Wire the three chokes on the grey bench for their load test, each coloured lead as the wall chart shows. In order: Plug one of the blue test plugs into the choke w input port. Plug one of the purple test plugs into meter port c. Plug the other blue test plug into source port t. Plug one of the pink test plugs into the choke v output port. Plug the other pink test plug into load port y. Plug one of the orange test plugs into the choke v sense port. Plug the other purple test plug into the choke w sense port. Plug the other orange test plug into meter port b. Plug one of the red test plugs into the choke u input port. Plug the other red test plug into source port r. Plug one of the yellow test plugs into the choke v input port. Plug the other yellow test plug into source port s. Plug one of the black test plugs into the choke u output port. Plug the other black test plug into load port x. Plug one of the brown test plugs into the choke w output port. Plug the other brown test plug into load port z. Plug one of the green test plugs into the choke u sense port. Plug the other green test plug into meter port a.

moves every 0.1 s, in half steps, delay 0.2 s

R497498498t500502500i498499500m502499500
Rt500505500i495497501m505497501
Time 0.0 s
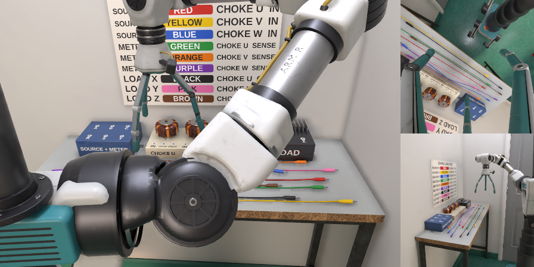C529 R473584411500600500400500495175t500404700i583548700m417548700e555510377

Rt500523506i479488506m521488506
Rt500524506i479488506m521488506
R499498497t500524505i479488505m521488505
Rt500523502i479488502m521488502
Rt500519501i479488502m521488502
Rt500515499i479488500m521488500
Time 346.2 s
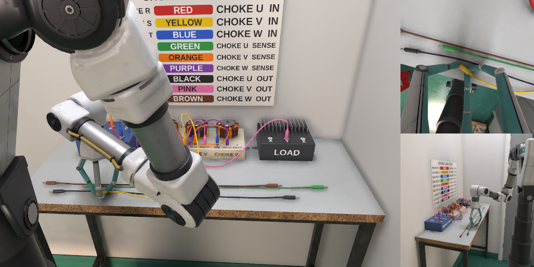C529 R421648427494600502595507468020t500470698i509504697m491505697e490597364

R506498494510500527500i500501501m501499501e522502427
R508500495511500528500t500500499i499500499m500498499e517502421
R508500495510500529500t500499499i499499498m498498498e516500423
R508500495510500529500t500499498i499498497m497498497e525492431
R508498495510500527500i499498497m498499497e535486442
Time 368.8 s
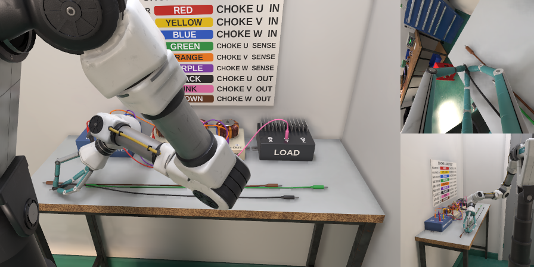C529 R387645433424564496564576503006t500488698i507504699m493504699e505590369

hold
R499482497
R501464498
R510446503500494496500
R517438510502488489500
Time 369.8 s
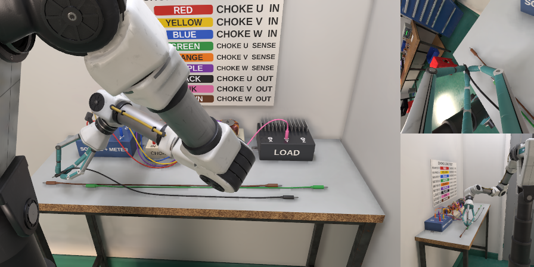C529 R394631436432572488571569513006t500488698i507504699m493504699e509583383

R562448532510466471500
R566460534512466472500
R570472535512466472500
R575476535514464473500
R575478535514464473500
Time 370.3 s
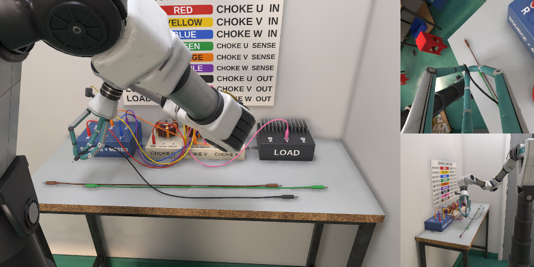C529 R409621443454586479578551537006t500488698i507504699m493504699e510572399

R575480535515466474500
R575480535517466475500
R574480532519466476500
R574480532521466477500
R574480532522466478500
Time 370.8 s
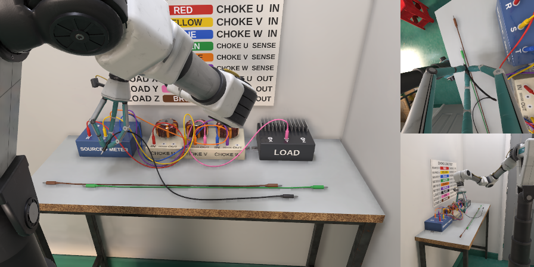C529 R428618451477595480572531562006t500488698i507504699m493504699e513563406

R576480533522466478500
R577482532523466481500
R578480530523466481500
R578482530526466483500e552460482
R578482530525466485500
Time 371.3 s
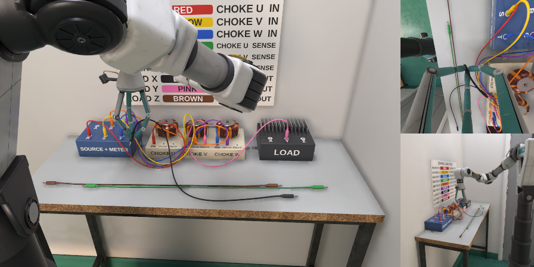C529 R444615459494599491558511581006t500488698i507504699m493504699e518557407

R578482530527466486500
R576486529526466488500
R563502528528466489500
R549522527529466490500
R529546526528466491500t500510497i486490494
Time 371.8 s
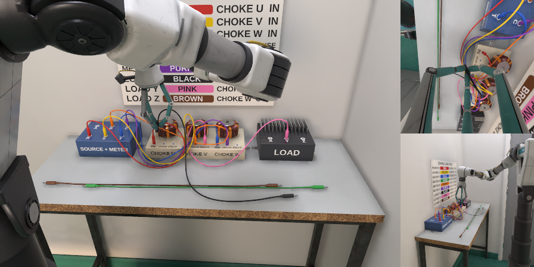C529 R464611468506599513533486593006t500488698i507504699m493504699e532548400

R514562527527466493500
R505562531522474494500
R502552536515482498500
R501534538510490499500
R500522535
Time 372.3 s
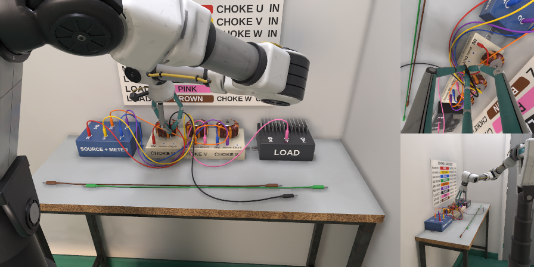C529 R470621475506595531511468594006t500488699i508504699m494504699e535549394

R498512522
Rt500511496i485492494
hold
R499496497
hold
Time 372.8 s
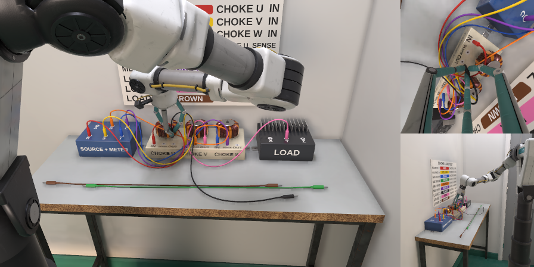C529 R470626482505593535506464593006t500488699i508504699m494504699e533552395

hold
hold
R499508497499500502500t500514495i481490492m518489492
R499518497t500515495i481489491m519489491
R500520500i481489491
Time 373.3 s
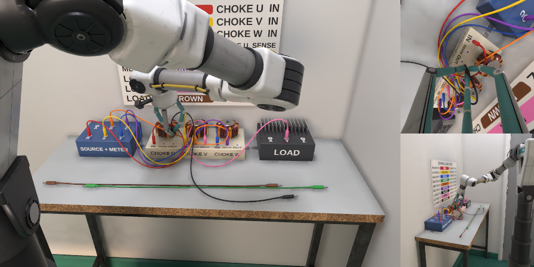C529 R470626482505593536506464593006t500488699i508504699m494504699e533552395

R499514502i481489491
R500510500
R500508500
R499510497
R498510496
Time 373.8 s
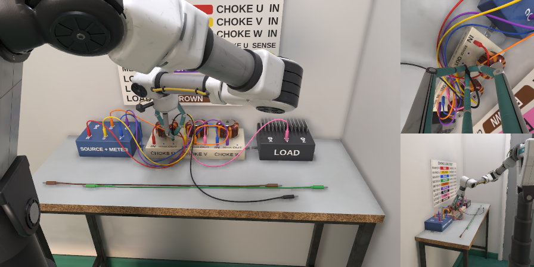C529 R470630483504594535507465593006t500488698i507504699m494504699e533553394

R498510496
hold
hold
R499500497
R498492496
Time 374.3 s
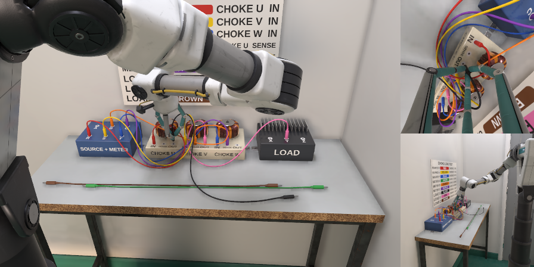C529 R470631483504593536507464593006t500489698i507505699m494505699e533553394

R499492495
R497494493
R498498492
R499502495
R499506497
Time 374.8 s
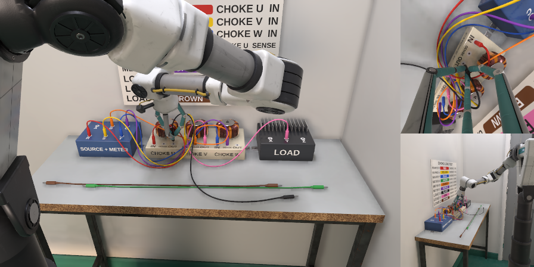C529 R470630482504594535507465593006t500489698i507505699m494504699e533553394

R498508499
R498506496
R498504496
hold
hold
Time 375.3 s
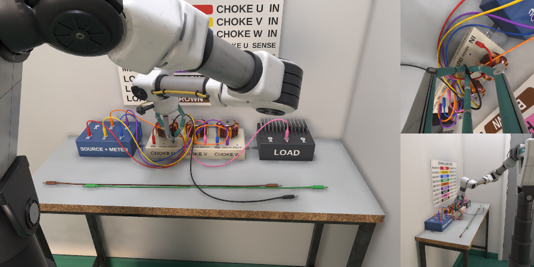C529 R470631482504594535507465593006t500489698i507505699m494504699e533553394

R498504499
R498506499
hold
hold
hold
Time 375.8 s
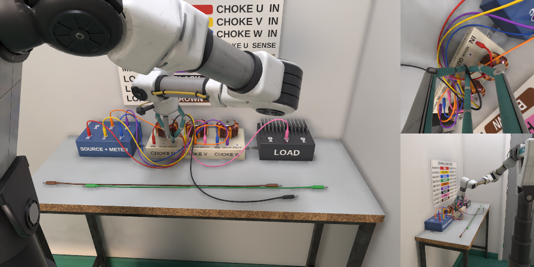C529 R470632482504593535507465593006t500489698i507505699m494505699e533554394

hold
hold
hold
R498498496
R498498496
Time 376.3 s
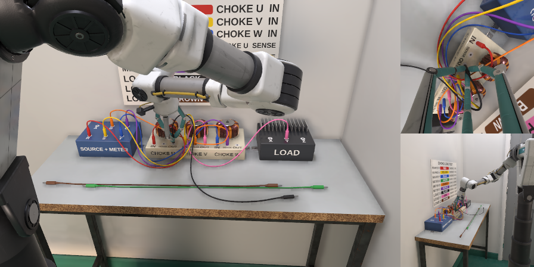C529 R470632482504594535507465593006t500489698i507505699m494505699e533554394

R498500496
R497502498
hold
R498504499
hold
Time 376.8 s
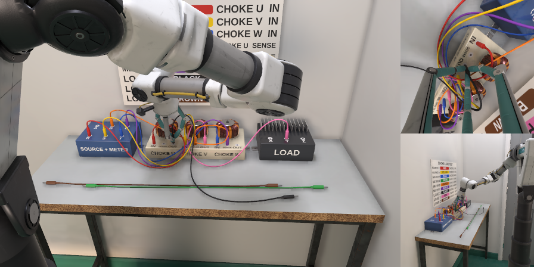C529 R470632482504594535507465593006t500489698i507505699m494505699e533554394

R499506497
hold
R498504496
R498502496
hold
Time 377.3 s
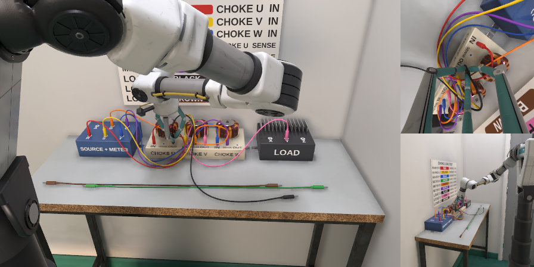C529 R470633482504593535507464593006t500489698i507505699m494505699e533554394

R499502497
R498498496
hold
R497498498
R497496501
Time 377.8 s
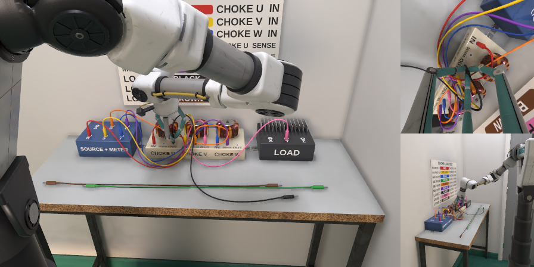C529 R470632482504594535507465593006t500489698i507505699m494505699e533554394

R497498501
R498500499
hold
R498502499
hold
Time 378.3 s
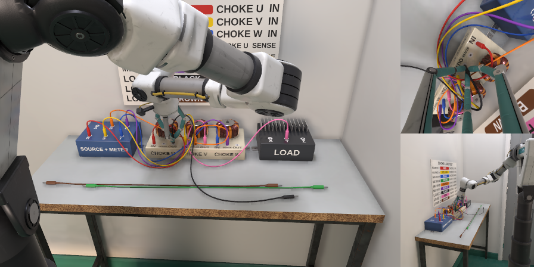C529 R470632482504594535507465593006t500489698i507505699m494505699e532554394

hold
hold
R501498498
hold
R502498497
R500496496
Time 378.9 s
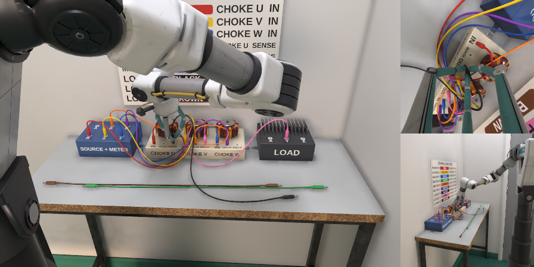C529 R470632482504594535507465593006t500489698i507505699m494504699e533554394

R499498495
R500500496
R500502496
hold
R500504496498500499500
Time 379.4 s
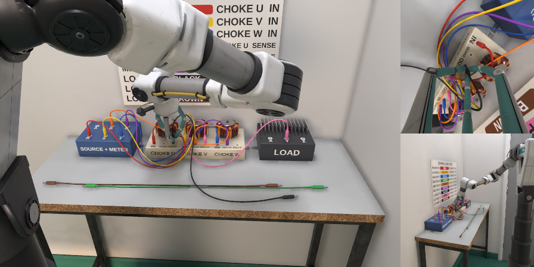C529 R471632482504593535507465593006t500489698i507505699m494505699e533554393

hold
hold
R497500493
hold
R496498495
R495496497
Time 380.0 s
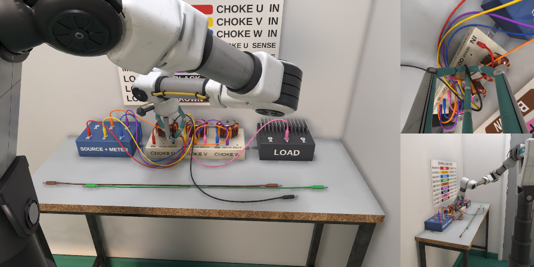C529 R471632482504594535507465593006t500489698i507505699m494505699e533554394

R498498496
R498500496
R498502496
hold
R497504498
hold
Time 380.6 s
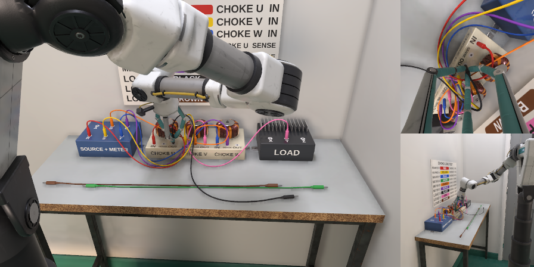C529 R470632482504594535507465593006t500489698i507505699m494505699e533554394

R495502497
R494500499
R493500500
R496498502
R499496502
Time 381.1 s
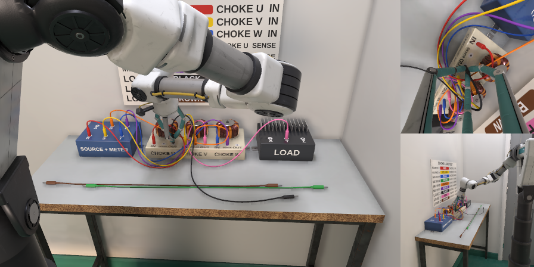C529 R470633482504594535507465593006t500489698i507505699m494505699e532554394

hold
R499494502
R501496503
R501498503
R500500500
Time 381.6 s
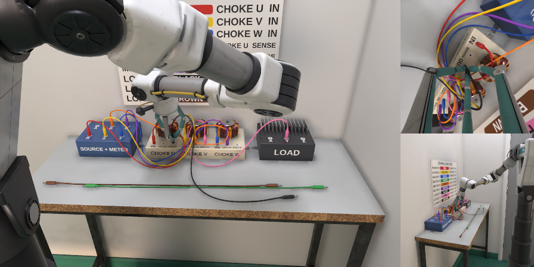C529 R470632482504594534506466594006t500489698i507505699m494505699e532554394

R498502499
R498504499
hold
R499504497
R501502498
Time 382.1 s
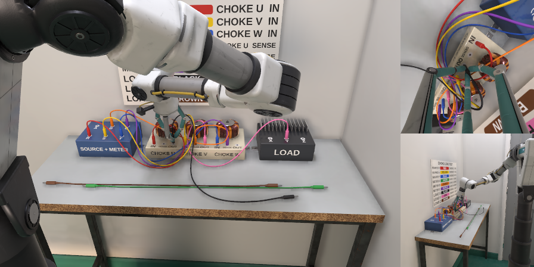C529 R470632483504594534507465594006t500489698i507505699m494505699e532554394

R504500498
R502500497
R502498497
R501496494
R501498494
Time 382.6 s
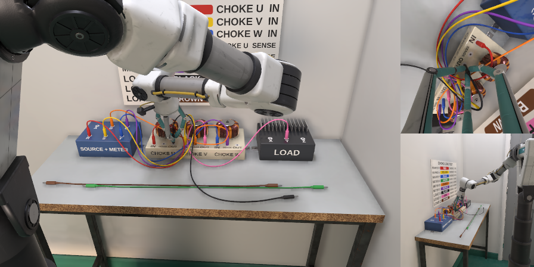C529 R471632482504594534506465594006t500489698i507505699m494505699e532554394

R500496496
R500496496
R500498496
R500500496
R499502497
R499504497
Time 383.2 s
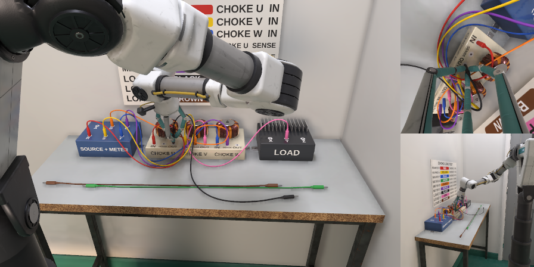C529 R471632482504594535507465594006t500489698i507505699m494505699e533554394

R499506497
R499508497
R499508497
hold
R500504493
